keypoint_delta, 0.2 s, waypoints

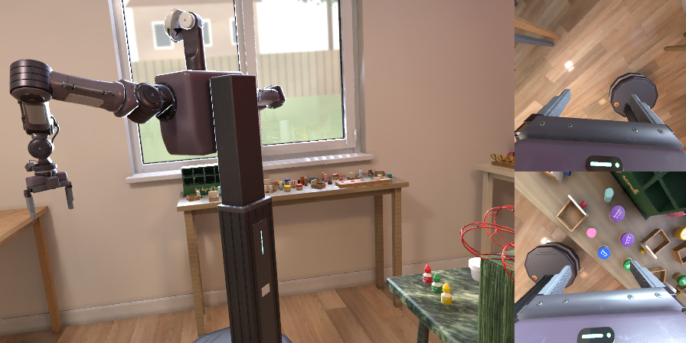R -145 349 1939, 0 100 0, 53 0 85, 110. L -699 293 1203, 0 100 0, 59 0 81, 110. Base. Camera 481, -1 17 98, 100 7 0

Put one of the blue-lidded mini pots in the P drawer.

R501500501499501500499501500 L501499501500501500500500500 B501503507
